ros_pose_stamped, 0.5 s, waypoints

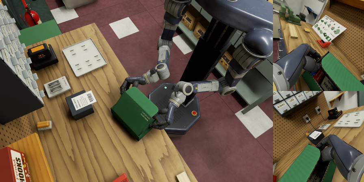R 528 -103 992, 88 26 -40, 29 -96 1, 0, tips 16 40 124, 22 53 125, 5 52 125, -12 51 120, -27 51 109. L 524 96 989, 80 -45 -41, -49 -87 0, 12, tips 15 -33 124, 20 -61 128, 4 -58 125, -13 -59 121, -27 -54 109. Base. Camera 826 245 1899, -35 -32 -88, -73 68 5
right_pose: {position: {x: 0.5283, y: -0.1032, z: 0.9916}, orientation: {x: -0.828, y: -0.126, z: -0.541, w: 0.076}}
right_gripper: {position: 0.0000}
right_thumb: {thumb_x: 0.0161, thumb_y: 0.0401, thumb_z: 0.1239}
right_index: {index_x: 0.0222, index_y: 0.0534, index_z: 0.1252}
right_middle: {middle_x: 0.0046, middle_y: 0.0525, middle_z: 0.1249}
right_ring: {ring_x: -0.0124, ring_y: 0.0506, ring_z: 0.1199}
right_little: {little_x: -0.0274, little_y: 0.0509, little_z: 0.1095}
left_pose: {position: {x: 0.5237, y: 0.0960, z: 0.9888}, orientation: {x: 0.811, y: -0.213, z: 0.527, w: 0.138}}
left_gripper: {position: 0.0120}
left_thumb: {thumb_x: 0.0152, thumb_y: -0.0325, thumb_z: 0.1242}
left_index: {index_x: 0.0202, index_y: -0.0612, index_z: 0.1282}
left_middle: {middle_x: 0.0036, middle_y: -0.0578, middle_z: 0.1251}
left_ring: {ring_x: -0.0125, ring_y: -0.0588, ring_z: 0.1210}
left_little: {little_x: -0.0269, little_y: -0.0540, little_z: 0.1090}
base: {forward: 0.0000, left: 0.0000, turn_left: 0.000}

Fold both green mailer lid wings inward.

right_pose: {position: {x: 0.5280, y: -0.1024, z: 0.9882}, orientation: {x: -0.831, y: -0.112, z: -0.539, w: 0.072}}
right_thumb: {thumb_x: 0.0190, thumb_y: 0.0648, thumb_z: 0.1120}
right_index: {index_x: 0.0193, index_y: 0.0350, index_z: 0.1165}
right_middle: {middle_x: 0.0052, middle_y: 0.0431, middle_z: 0.1196}
right_ring: {ring_x: -0.0124, ring_y: 0.0511, ring_z: 0.1200}
right_little: {little_x: -0.0296, little_y: 0.0483, little_z: 0.1090}
left_pose: {position: {x: 0.4842, y: 0.1124, z: 0.9988}, orientation: {x: 0.797, y: -0.262, z: 0.516, w: 0.170}}
left_gripper: {position: 0.0858}
left_thumb: {thumb_x: 0.0152, thumb_y: 0.0037, thumb_z: 0.1246}
left_index: {index_x: 0.0203, index_y: -0.0966, index_z: 0.1255}
left_middle: {middle_x: 0.0036, middle_y: -0.0987, middle_z: 0.1252}
left_ring: {ring_x: -0.0126, ring_y: -0.0988, ring_z: 0.1221}
left_little: {little_x: -0.0280, little_y: -0.0988, little_z: 0.1051}
base: {forward: 0.0001, left: -0.0001, turn_left: 0.000}
